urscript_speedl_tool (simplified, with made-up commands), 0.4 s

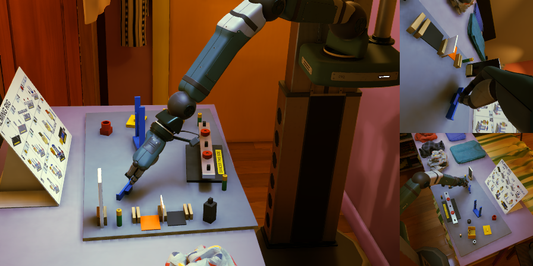R -148 827 1311, -43 88 19, -41 0 -91, 0, tips 15 40 124, 17 51 126, 6 43 69. Base. Camera 885, 2 46 89, 100 -4 0

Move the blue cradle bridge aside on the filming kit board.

speedl(in_tool([0.010, 0.000, 0.010, -0.05, -0.14, -0.11]), a=5)
rq_move(217)
set_thumb([0.000, -0.061, 0.004])
set_index([-0.003, 0.064, 0.006])
set_middle([0.000, 0.000, 0.012])
set_base([0.000, 0.000, 0.000])
